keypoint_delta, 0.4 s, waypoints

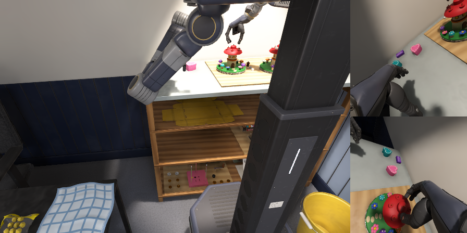R 319 272 1148, 0 100 0, -78 0 63, 40, tips 15 19 124, 25 73 126, 6 74 125, -10 42 57, -22 41 52. L 25 328 948, 0 100 0, 11 0 -99, 96, tips 15 12 123, 21 -106 124, 4 -106 125, -13 -107 122, -28 -104 102. Base. Camera 1303, -2 55 83, 100 3 0

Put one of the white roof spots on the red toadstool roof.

R500495500515500486484500513t500490501i499512500m500510501r500499507l501499505 L501500500 B500500500
